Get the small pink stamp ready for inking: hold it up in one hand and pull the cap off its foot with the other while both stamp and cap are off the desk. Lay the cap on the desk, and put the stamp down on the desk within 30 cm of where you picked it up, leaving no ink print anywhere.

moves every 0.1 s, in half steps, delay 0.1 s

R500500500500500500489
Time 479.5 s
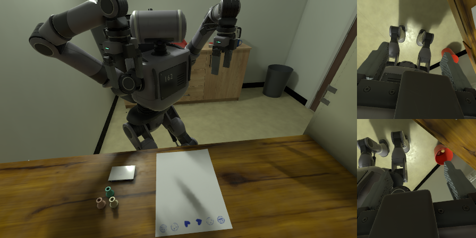C535 R456556389500600501438500421094e390527406 L544561426500600499439500421094e544521496

R498508488e498510486
R492520469500504500479e492526465
R486534444498510498500e486540454
R482548424495516497468e482546458
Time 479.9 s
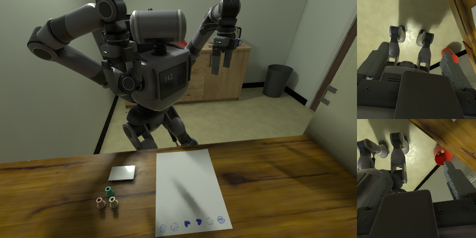C535 R455559385500600501437500423092e390529403 L544561426500600499438500421094e544521496

R480556412493520495500e482546465
R480558408493522495489e483544471
R480558410493524497500
R480560410493524497490
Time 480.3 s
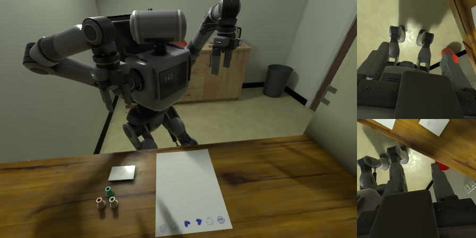C535 R450570366503600497426500433051e386539395 L544561426500600499438500421094e544521496

R480560408493524495500
R478562410493522495489e495532481
R480564410493522497500
R480564412493524497497
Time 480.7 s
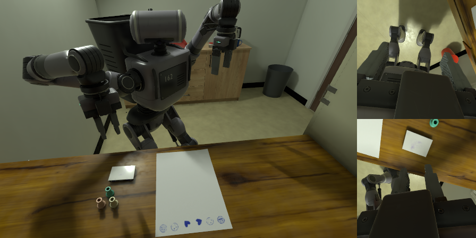C535 R445585345504600491414499448030e384548388 L544561426500600499438500421094e544521496

R481566414493524495500
R481570414493524495500
R484572420493522495500
R485576429493522497500
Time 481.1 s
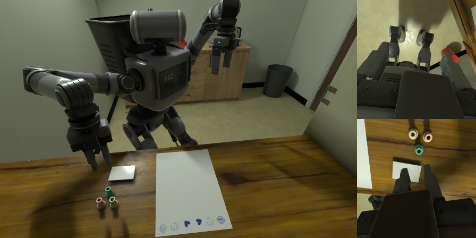C535 R441598329505599487407500462027e385553385 L544561426500600499438500421094e544521496

R489566447496516499500
R495548470496508499500
R498526486
R499510496
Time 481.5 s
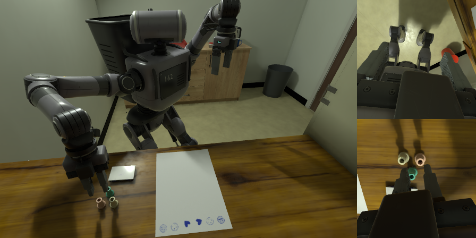C535 R439610320505599484404500471027e387558381 L544561426500600499438500421094e544521496

hold
hold
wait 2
R497504494
R494510491
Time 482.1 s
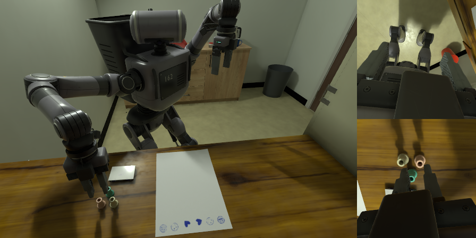C535 R439611319505598483404500471027e387558381 L544561426500600499439500421094e544521496

R494522491502502500500
R497530492
R497530496
R500526498
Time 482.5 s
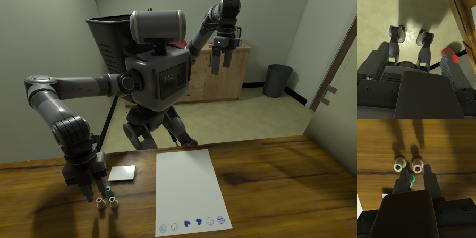C535 R437616317505599484404500472027e387560380 L544561426500600499438500421094e544521496

R500520500
R500512500
R500506500
hold
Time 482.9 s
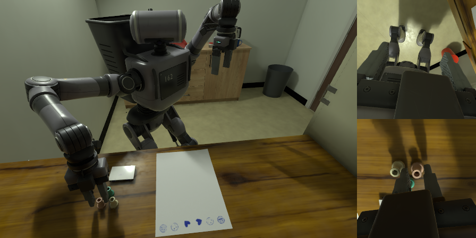C535 R437619317505599484404500472027e387561379 L544561426500600499438500421094e544521496

R500500500500500500473
hold
hold
hold
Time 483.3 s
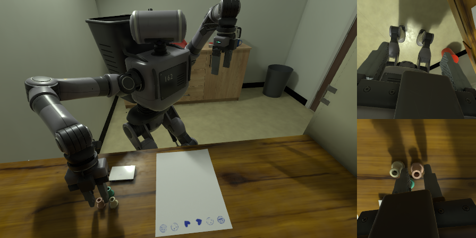C535 R437619317505599484404500472019e387561379 L544561426500600499438500421094e544521496

hold
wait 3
R500482500 L496506491498500500494
R502460500 L492514479496500503489
R511432504 L488524466489498506500
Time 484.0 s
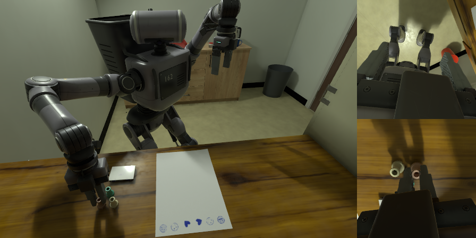C535 R437618317505599484404500472016e387560379 L543561425500600499439499421094e544521496

R522418512502500498500 L484530456480496512483
R536430522510502488500 L481534449470494515500
R548456528520504478500e513512483 L478536443467494518494
R552480529526504473500 L477534441467492518500
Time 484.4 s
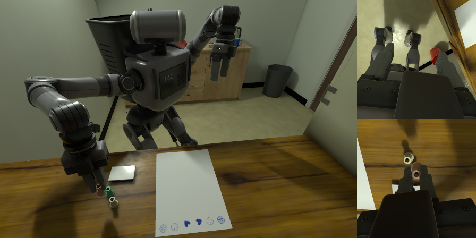C535 R442603320509599486404504472016e388560378 L540567416493599485441484421077e547524495

R552488527527504471500 L477534441467492518495e526512508
R550492528527502471500 L478532443465494518500e526514508
R550494528527504471500 L478532443465494518494e527518503
R550496530527504471500 L478530443465494520500e526520499
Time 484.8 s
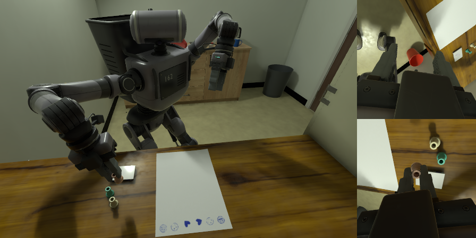C535 R455600327531595507408532478016e391567374 L535575402481589459450455426059e554527496

R550494530527504469500 L478530443465494518494e526524495
R550496528525502469500 L478530443465492518500e523526490
R552496527525502471500 L476528443465492518495
R552496527527502471500 L476528445467494518500
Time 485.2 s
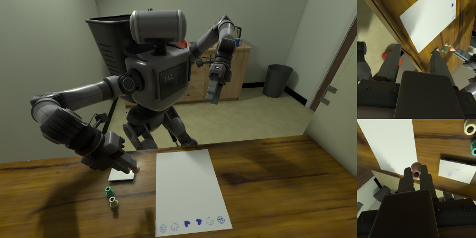C535 R465599333551583522417554489016e392574372 L530582390472573437461432438049e559533494

R550496528527504471500 L476528445467494518494
R550496528527504471500 L476526445465494518500
R548496528525502471500 L474524448465494518495
R547496526527502471500 L474524446465492518500
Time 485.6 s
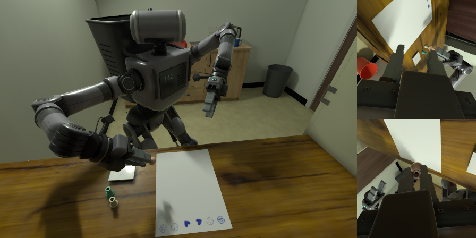C535 R476598338568564535430572503016e392575372 L525587379467551420473414456038e562542488

R547496526527504471500 L472522446467492518500
R547496526527504471500 L471520448467492518500
R545496527525504471500 L471520450465494518500
R545494525525502471500 L470518455467494518500
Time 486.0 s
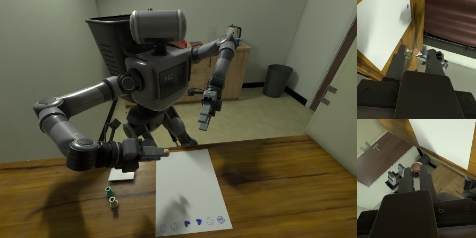C535 R485597343579544543445582517016e392577372 L520592369466529410486404475038e561550481

R545494525525502471500 L472514458470494515500e493586463
R541494523526502473500 L471510464476494512500
R538496520522504478500 L472510470483496509500
R531498517514502485500 L478506478491498506500
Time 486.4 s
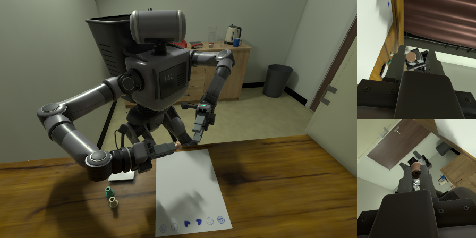C535 R495596348587516547465587536016e395583370 L513596359468503405498400497038e558570472

R525498514506500491500 L485506486
R514498508 L493504493498500500500
R505498503
hold
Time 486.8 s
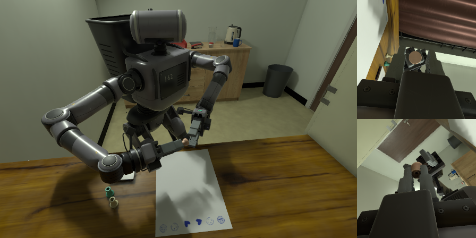C535 R499596350588508547470587540016e396586370 L510597356469500405500400500038e556572470

hold
L498498500
L496498499500498500500
L491498495
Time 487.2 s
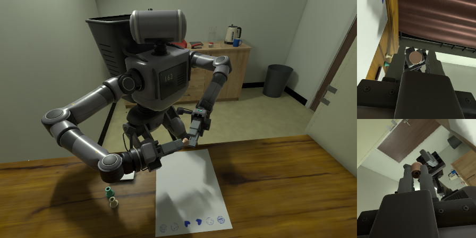C535 R499596350588509547470587540016e396586370 L510596356469500405500400500038e556572470

L488500492500498502500
L490500492
L493500495
L498500498
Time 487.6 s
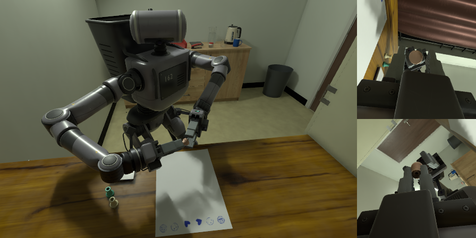C535 R499596350588509547470587540016e396586370 L508596355470500405501400500038e554572468

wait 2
L500500500500500498462
hold
L500500500500500500500
hold
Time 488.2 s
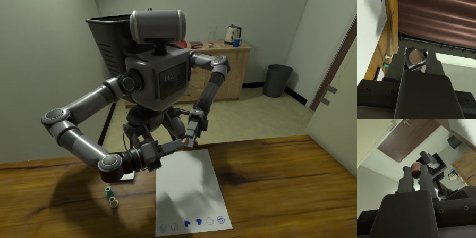C535 R499596350588509547470587540016e396586370 L508596355470500405500400500033e553571468

hold
hold
R500500500
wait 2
R498500498 L502500502
R497500496 L507500507
R493500493 L516500511
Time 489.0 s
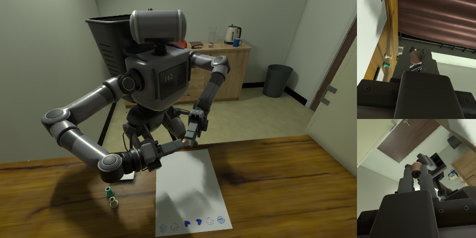C535 R499596350588509547470587540016e396586370 L508596355470500405500400500024e553572468

R488500488 L525498516
R488500490 L522498519
R490500492 L521500517
R493502493 L516502511
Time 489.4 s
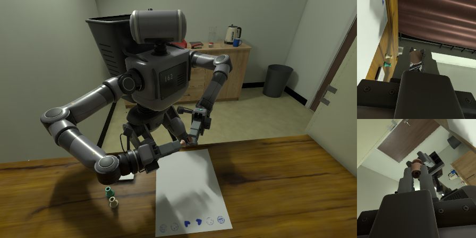C535 R497596349588509547470587540016e395585370 L512596358470500405500400500024e557571471

R495502497 L511500506
hold
L502500502
R500500500
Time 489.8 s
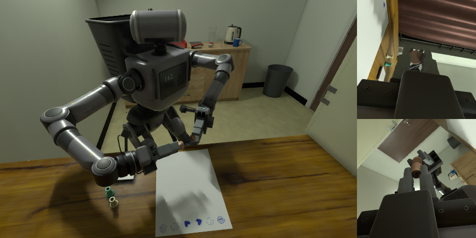C535 R496596348588509547470587540016e395585370 L514596360470500405500400500024e560571473

hold
R500500498 L502500500
R495500493498500502500 L513500502503502493500
R489500486497500505500 L527502503505504485500
R484502480490502512500 L534502506510506476500
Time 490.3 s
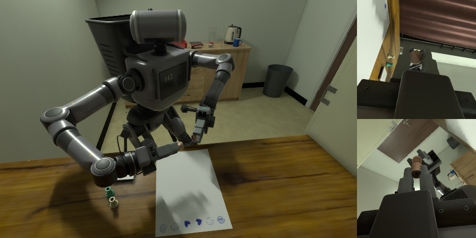C535 R495597346588511547469587539016e395585370 L517596360469503405495400498024e561570474

R482506477485502519500 L534504506513510469500
R479506475480500526500 L534504506514512465500
R479508471479500528500 L536508506514510465500
R478508469477500529500 L534508506514510465500
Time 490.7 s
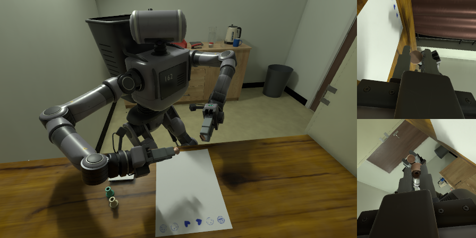C535 R491598342585528545457585530016e395584370 L523597361465518408474404491024e564567477

R476508470477500529500 L536506508514510465500
R476506470477500529500 L538508508514510465500
R476506468477500529500 L538510508516510465500
R476508468477500530500 L536512508516512465500
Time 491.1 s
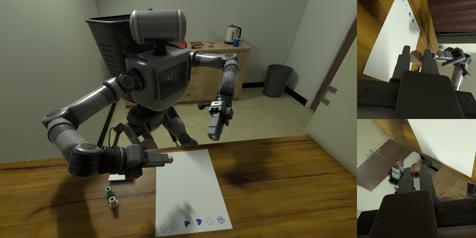C535 R485599335575554537437577515016e399586368 L532599363466539414447417483024e568571480

R474508468477502530500 L536510508514512465500
R474508468477502529500 L536512508514510465500
R474508466477500529500 L536512508514510465500
R474510466477500529500 L536514508514510465500
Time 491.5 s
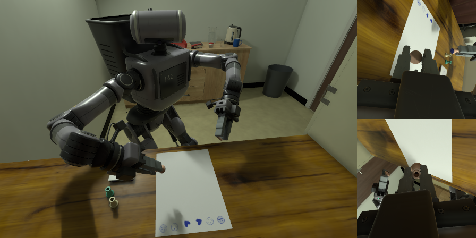C535 R479601329561574527422563504016e404588365 L540602365472556422426435480024e566569479

R474508468477502529500 L538516508514510465500
R472508468477502530500 L538518508514510463500
R474508466477500530500 L536522506516510463500
R474512466477500529500 L534524506516510465500
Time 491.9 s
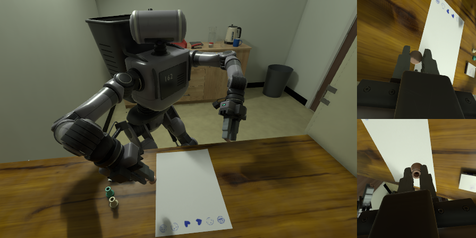C535 R474603323546588515412547497016e407587364 L547605366481568429412456481024e564567477

R472512468479500528500 L530528507514510465500
R474514470479500528500 L528532507514510465500
R477518472477500529500 L523534506514510465500
R477524474477500529500 L519540505514510465500
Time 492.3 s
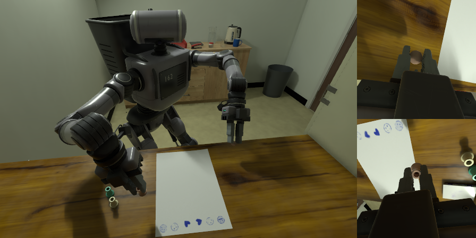C535 R468606316524597499403524490016e411587362 L553612368497579439402485485024e559565473

R478526478477500529500 L513546504513510469500
R485532482480500526500 L509546503507506483500e486504488
R487536486481502522500 L504540501e495506495
R493538493488500514500 L500526500e499508496
